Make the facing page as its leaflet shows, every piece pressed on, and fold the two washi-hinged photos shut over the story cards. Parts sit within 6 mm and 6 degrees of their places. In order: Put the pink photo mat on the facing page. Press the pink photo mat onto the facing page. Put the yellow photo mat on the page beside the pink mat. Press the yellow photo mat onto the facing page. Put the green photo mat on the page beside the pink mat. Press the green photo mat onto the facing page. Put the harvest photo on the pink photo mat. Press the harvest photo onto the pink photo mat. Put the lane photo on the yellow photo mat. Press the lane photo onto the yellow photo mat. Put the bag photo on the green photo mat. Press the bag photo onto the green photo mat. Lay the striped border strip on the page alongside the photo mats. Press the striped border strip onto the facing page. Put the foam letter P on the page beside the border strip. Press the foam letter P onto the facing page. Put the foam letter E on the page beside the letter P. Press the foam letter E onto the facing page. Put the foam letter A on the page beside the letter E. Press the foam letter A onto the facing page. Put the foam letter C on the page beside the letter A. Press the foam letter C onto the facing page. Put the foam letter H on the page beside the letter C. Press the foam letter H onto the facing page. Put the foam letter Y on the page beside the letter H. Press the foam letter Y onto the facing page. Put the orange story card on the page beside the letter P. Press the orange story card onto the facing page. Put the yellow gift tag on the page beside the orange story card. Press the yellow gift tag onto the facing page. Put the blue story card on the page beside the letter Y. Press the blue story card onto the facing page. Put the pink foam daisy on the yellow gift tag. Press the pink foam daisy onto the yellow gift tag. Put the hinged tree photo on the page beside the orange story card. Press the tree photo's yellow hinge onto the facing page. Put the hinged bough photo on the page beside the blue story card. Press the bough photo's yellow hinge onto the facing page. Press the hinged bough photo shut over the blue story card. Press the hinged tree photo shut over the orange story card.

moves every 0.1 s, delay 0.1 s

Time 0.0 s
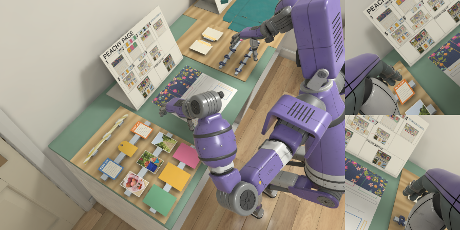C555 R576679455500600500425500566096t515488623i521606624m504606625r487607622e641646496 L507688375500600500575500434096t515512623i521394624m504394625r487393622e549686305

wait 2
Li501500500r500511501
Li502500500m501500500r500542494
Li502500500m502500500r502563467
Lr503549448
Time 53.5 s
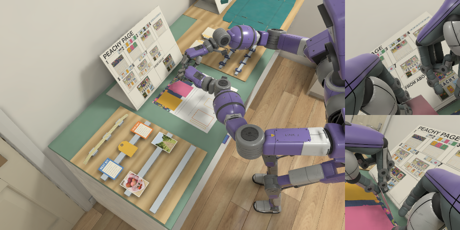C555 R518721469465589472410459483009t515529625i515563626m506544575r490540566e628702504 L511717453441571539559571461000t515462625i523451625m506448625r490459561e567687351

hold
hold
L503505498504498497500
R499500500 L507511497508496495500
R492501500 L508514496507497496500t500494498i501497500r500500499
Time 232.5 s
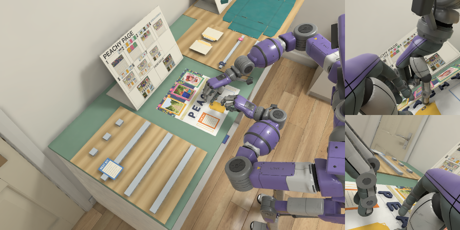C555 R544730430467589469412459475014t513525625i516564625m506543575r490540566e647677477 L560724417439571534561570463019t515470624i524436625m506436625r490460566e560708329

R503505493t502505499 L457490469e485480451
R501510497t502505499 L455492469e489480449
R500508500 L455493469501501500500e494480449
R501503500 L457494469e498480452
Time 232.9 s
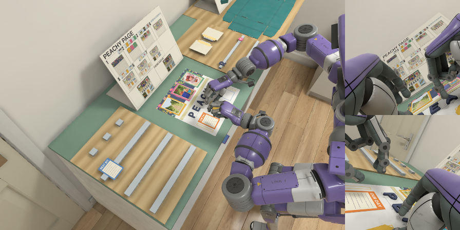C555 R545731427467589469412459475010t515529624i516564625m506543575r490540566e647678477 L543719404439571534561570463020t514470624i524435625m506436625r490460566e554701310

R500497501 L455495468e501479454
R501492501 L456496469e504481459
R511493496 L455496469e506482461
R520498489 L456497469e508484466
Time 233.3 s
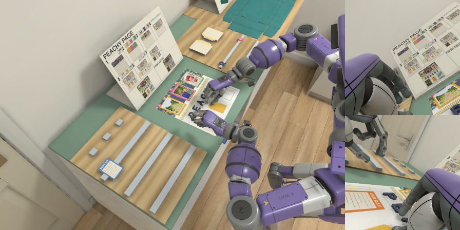C555 R545730427467589469412459475009t515530624i516564625m506543575r490540566e647678477 L524717391439571535561571463020t515470624i524435625m506436625r490460566e555692290

R516505491 L457497469e509485470
R507510496 L455497468e510487472
R500508499 L456498469e509488478
R499503500 L455498468e508489481
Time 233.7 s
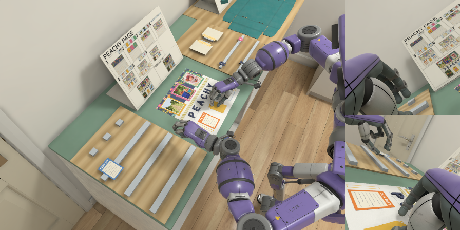C555 R551731424467589469412459475009t515529624i516564625m506543575r490540566e652681478 L508716379439571536560571463020t515470624i524435625m506436625r490460566e558686277

R500497500 L455499468e507492485
R502493499t499498501 L456500469e505495490
R511493494 L455499468501500500500e504496493
R520498488 L456499468e502498496
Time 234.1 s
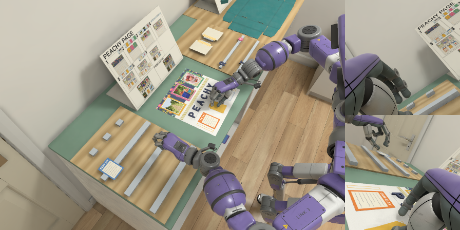C555 R551730424467589469412459475010t515529624i516564625m506543575r490540566e652680478 L487716364439571535561570463020t515470624i524435625m506436625r490460566e561682271

R516505491 L457500469e500501500
R507510496 L456500469e498504504
R500508499 L455501470e496507509
R500503500 L456503470
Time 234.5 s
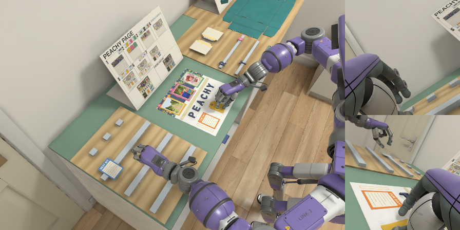C555 R557731421467589469412459475009t515530625i516564625m506543575r490540566e657683478 L468715351439571536561571463020t515470624i524435625m506436625r490460566e561682271

R500496500t500498500 L463505474
R499489500 L473508480
R499489500 L486505489
L495502496500500501500
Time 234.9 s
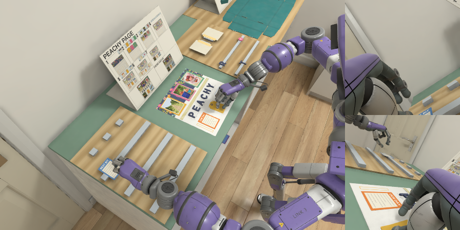C555 R557729421467589469412459475009t515529624i516564625m506543575r490540566e657682478 L453717340440571536561570463020t515470624i524435625m506436625r490460566e559689277

R501499500
hold
R500499502 L500501501501500500500
R503495512 L499510500505500498500
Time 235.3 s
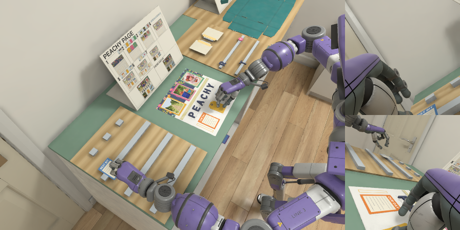C555 R557728421467589469412459475010t515529624i516564625m506543575r490540566e657681478 L451718339439571537560571463020t515470624i524435625m506436625r490460566e559691278

R506491523e511480503 L498520499508500496500
R509492533 L498523498508500495500
R510493537 L498518498507499496500
R511494540e523502499 L498513499506499498500
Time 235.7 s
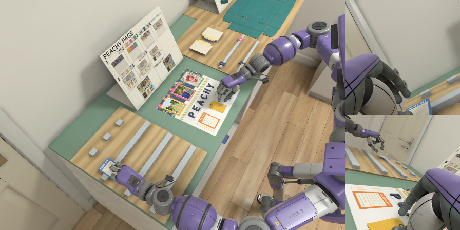C555 R559725429467589469412459475010t515529624i516564625m506543575r490540566e662674480 L451724339443570543564571469020t515470624i524435625m506436625r490460566e560698282

R513495545 L498511501
R514496550 L498507502501500500500
R514495552 L497503502
R514497549 L497501502
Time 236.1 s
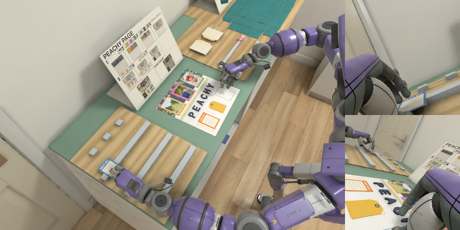C555 R564723449467589469412459475010t515529624i516564625m506543575r490540566e672675479 L450729339444568547565571474020t515470624i524435625m506436625r490460566e561703286

R512499542 L496499502
R509500532 L495499503
R504500515 L494498504498500501500
R501500504 L495498505496500502500t501500500i500502500m500502500
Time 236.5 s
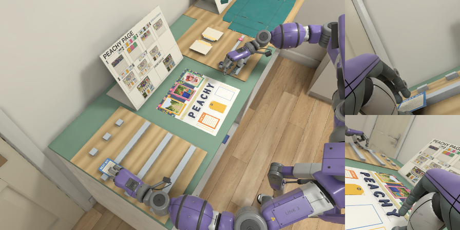C555 R569722466467589469412459475010t515529624i516564625m506543575r490540566e676676479 L448729340444568546565571474020t514471624i524435625m506436625r490460566e560703289

L496498504494500502500t501496499i499501500m500502499r500500499
L497498504494500503500t500500501i500499500m500501500r500499500
L498498503493500504500t500497500i500504500m500505500
L499498503493500503500t500497500i500504500r500500501
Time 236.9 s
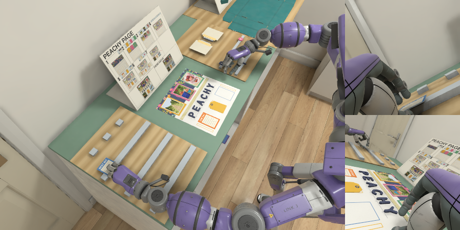C555 R569722467467589469412459475010t515529624i516564625m506543575r490540566e676676479 L446728342442570541563571468017t515469624i524436625m506437625r490460565e558701291

L498497502495500502500t500495500i500504500m500505500
L499498501i500504500m500505500
L499499501t500497500i500504500m500505500
L499497500t500496500i500504500m500505500
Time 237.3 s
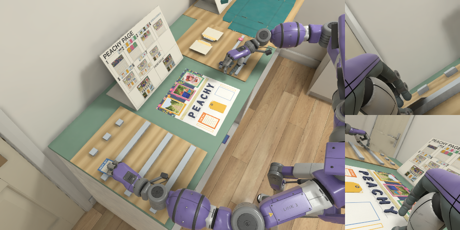C555 R569722467467589469412459475010t515529624i516564625m506543575r490540566e676676479 L446727343439571537560571463008t515465624i524441625m506443625r490460566e557700291

L499493501t500496500i500505500m500504500
L499487501t500496500i500505500m500503500
L498480501t500501500i500505500m500501500
L498479501t500496498i499501499m500503498r500500499
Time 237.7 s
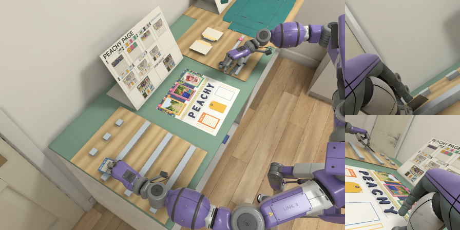C555 R569722467467589469412459475010t515529624i516564625m506543575r490540566e676676479 L445725343439571537560571463001t515462625i524445625m507448626r490460566e557697290

L499487501r500500497
Lt500495499i499500499m499503499
Li500502499r500500497
Lr500500497
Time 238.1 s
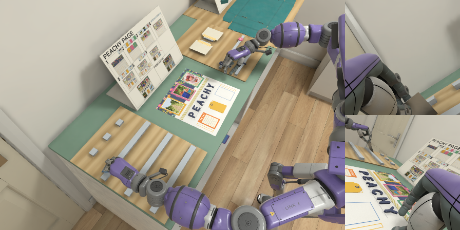C555 R569722467467589469412459475010t515529624i516564625m506543575r490540566e676676479 L445719343439571537560571463000t515461624i523447625m507449625r490460564e556693288

L501496502r500499498
L506487508499500499500r500499498
L510479513499500498500
L516479517499500497500
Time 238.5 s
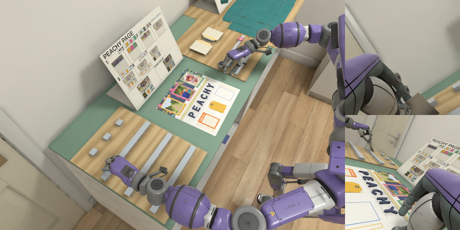C555 R569722467467589469412459475010t515529624i516564625m506543575r490540566e676676479 L446716345440571536561570463000t515461624i524447625m506449626r490459561e555689287

L521484521498500496500
L525489523498500496500
L530491527497500496500
L537491534497500495500
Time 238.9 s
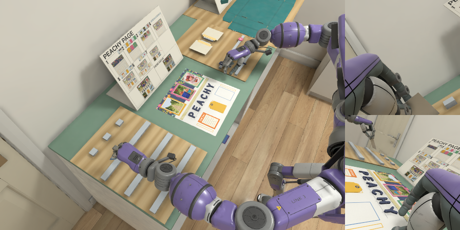C555 R569722467467589469412459475010t515529624i516564625m506543575r490540566e676676479 L454709353443574535564567462000t515461624i524447625m506449626r490459560e554672282

L541491537497500495500
L541494538496500495500
L541495538496500494500
L541496538497500494500
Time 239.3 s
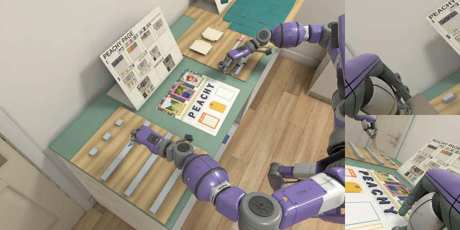C555 R569722467467589469412459475010t515529624i516564625m506543575r490540566e676676479 L471706368447579531568561460000t515461624i524447625m506449626r490459560e553658285

L543496539497500495500
L543497540497500495500
L543497540497500495500
L542498539497500495500
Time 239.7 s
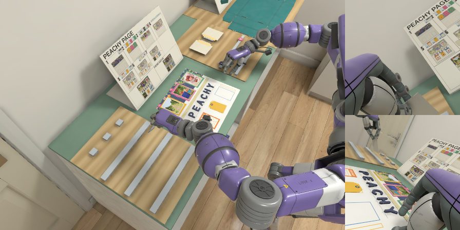C555 R569722467467589469412459475010t515529624i516564625m506543575r490540566e676676479 L488704384453584528573554458000t515461624i524447625m506449626r490459560e552652293

L543499540497500495500e497487537
L542500539497500495500e499486539
L543500539497500495500e501487541
L542500539497500495500e503489542
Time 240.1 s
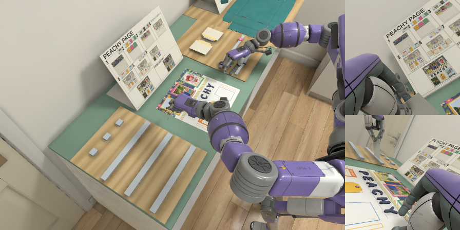C555 R569722467467589469412459475010t515529624i516564625m506543575r490540566e676676479 L506704400459588524576547456000t515461624i524447625m506449626r490459560e550647307

R500500500 L542501539497499495500
L542501540497499495500
L542502539497500495500e509497545
L542503539497500495500e513496547
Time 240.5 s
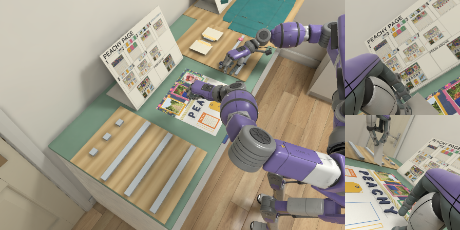C555 R569722467467589469412459475010t515529624i516564625m506543575r490540566e676676479 L524704416465592520580540455000t515461624i524447625m506449626r490459560e552644325

L542503539497500495500e515499546
L542504540497500495500e517503546
L541505540497500495500e518508544
L541506540498500495500e516520541
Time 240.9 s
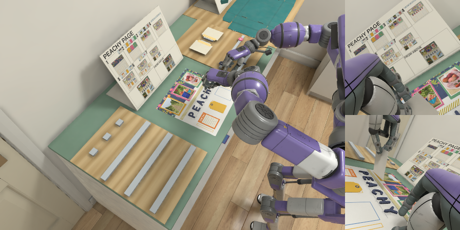C555 R569722467467589469412459475010t515529624i516564625m506543575r490540566e676676479 L542706433472595515583532453000t515461624i524447625m506449626r490459560e558643344

L535508535498500496500e512531534
L524508527498500497500e510528525
L514506516e507519516
hold
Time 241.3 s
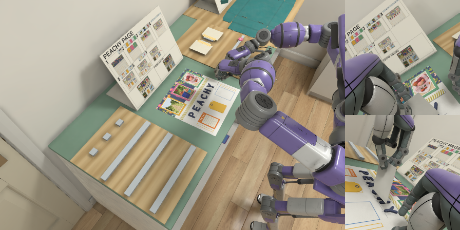C555 R569722467467589469412459475010t515529624i516564625m506543575r490540566e676676479 L557709448478597512584525452000t515461624i524447625m506449626r490459560e563653359

hold
L499500500
hold
hold
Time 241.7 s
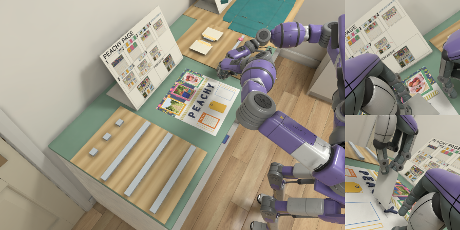C555 R569722467467589469412459475010t515529624i516564625m506543575r490540566e676676479 L558710449479597512585524452000t515461624i524447625m506449626r490459560e564655361

L497503502497503498500
L493508504493508494500e496513498
L492512504493509494500e494520496
L495513501e496517498
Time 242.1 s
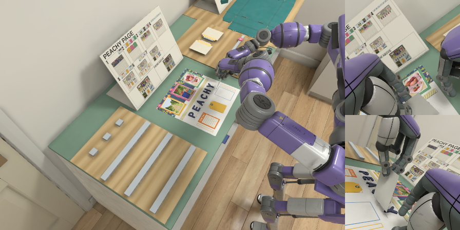C555 R570722467467589469412459475010t515529624i516564625m506543575r490540566e676676479 L557711450483598508583519447000t515461624i524447625m506449626r490459560e564657361

L499513500499501500500e499515501
L501512500t499496499i499501500m500503498e500515502
L500509500t500498499i500501500m500501499e499511499
Lt501500500i501500500m500499500
